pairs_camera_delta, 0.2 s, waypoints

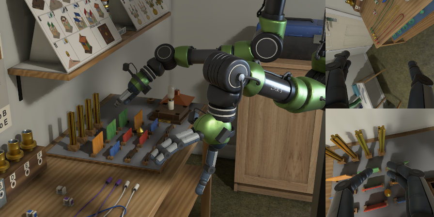R -149 -26 1807, -59 57 58, 45 -37 82, 31, tips 0 -25 145, 12 24 147, -12 23 146. L 36 136 1057, -62 78 -4, 63 53 57, 126, tips 0 75 145, 12 -74 147, -12 -74 147. Base. Camera 790, 0 -93 -37

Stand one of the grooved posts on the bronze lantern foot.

R: position x=-44 y=-25 z=+33 rotation rx=+2.0 ry=-9.8 rz=+6.5 grip=-1 thumb thumb_x=+0 thumb_y=+0 thumb_z=+0 index index_x=+0 index_y=-1 index_z=+0 middle middle_x=+0 middle_y=+0 middle_z=+0 | L: position x=+0 y=+0 z=+0 | base forward=+0 left=+0 turn_left=+0.0
